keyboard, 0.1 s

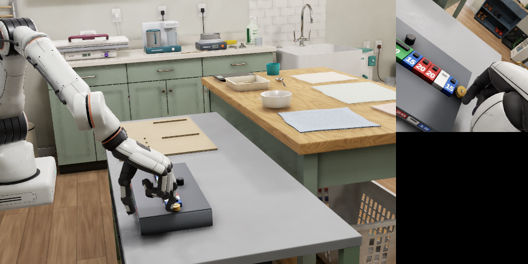R -149 524 1177, -5 100 -2, 98 5 19, 49, tips 22 18 176, 19 116 178, 9 62 105, -14 57 94, -30 55 85. Base. Camera 605, -1 27 96, 100 5 0

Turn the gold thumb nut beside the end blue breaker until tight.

> d5 s8 x3 index 1 -1 0
